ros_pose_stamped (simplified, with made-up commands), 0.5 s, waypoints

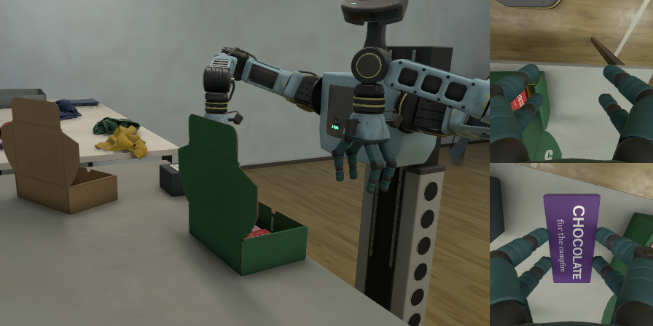R 437 -177 918, 3 0 -100, -21 98 -1, 46, tips 19 -30 131, 19 32 131, -19 32 131, -19 -31 131. L 332 276 972, 0 0 -100, 0 100 0, 67, tips 19 41 131, 19 -42 131, -19 -41 131, -19 41 131. Base. Camera 958 898 1210, -48 -84 -24, -87 49 2
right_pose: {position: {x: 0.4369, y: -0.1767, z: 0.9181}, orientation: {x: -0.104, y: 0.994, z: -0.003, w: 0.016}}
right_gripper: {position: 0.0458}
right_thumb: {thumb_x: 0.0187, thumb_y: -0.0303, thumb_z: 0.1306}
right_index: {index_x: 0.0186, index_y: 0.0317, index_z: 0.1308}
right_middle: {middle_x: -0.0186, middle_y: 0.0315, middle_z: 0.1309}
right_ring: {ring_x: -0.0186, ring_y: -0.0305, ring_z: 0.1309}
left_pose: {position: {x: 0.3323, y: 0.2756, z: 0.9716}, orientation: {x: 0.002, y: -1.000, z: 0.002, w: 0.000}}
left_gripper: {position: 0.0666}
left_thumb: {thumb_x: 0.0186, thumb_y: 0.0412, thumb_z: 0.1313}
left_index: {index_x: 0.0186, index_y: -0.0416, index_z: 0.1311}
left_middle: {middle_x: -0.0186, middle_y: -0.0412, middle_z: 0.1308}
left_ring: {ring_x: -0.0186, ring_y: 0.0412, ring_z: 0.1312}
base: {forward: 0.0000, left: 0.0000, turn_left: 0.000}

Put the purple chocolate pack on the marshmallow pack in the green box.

right_pose: {position: {x: 0.4371, y: -0.1759, z: 0.9183}, orientation: {x: -0.104, y: 0.994, z: -0.003, w: 0.016}}
right_gripper: {position: 0.0314}
right_thumb: {thumb_x: 0.0187, thumb_y: -0.0247, thumb_z: 0.1294}
right_index: {index_x: 0.0186, index_y: 0.0228, index_z: 0.1293}
right_middle: {middle_x: -0.0186, middle_y: 0.0233, middle_z: 0.1293}
right_ring: {ring_x: -0.0186, ring_y: -0.0220, ring_z: 0.1294}
left_pose: {position: {x: 0.3325, y: 0.2763, z: 0.9712}, orientation: {x: 0.002, y: -1.000, z: 0.001, w: 0.001}}
left_gripper: {position: 0.0663}
left_thumb: {thumb_x: 0.0186, thumb_y: 0.0413, thumb_z: 0.1313}
left_index: {index_x: 0.0186, index_y: -0.0413, index_z: 0.1311}
left_middle: {middle_x: -0.0186, middle_y: -0.0409, middle_z: 0.1308}
left_ring: {ring_x: -0.0186, ring_y: 0.0410, ring_z: 0.1312}
base: {forward: -0.0471, left: 0.0637, turn_left: 0.020}
